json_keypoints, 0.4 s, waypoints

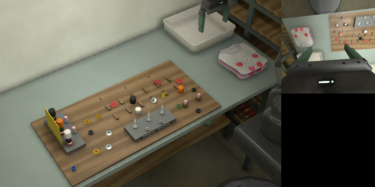R 460 15 1118, 0 0 -100, 0 100 0, 110. Base. Camera -524 1004 2091, 59 -39 -70, -55 -83 0
{"arm": {"points": [460.5, 14.6, 1237.8, 460.4, -49.9, 1117.6, 460.4, 80.1, 1118.1]}, "base": [0.0, 0.0, 0.000]}

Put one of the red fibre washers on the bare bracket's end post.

{"arm": {"points": [460.9, 24.5, 1237.4, 460.7, -41.0, 1117.6, 460.7, 89.0, 1117.2]}, "base": [0.0, 66.8, 0.000]}
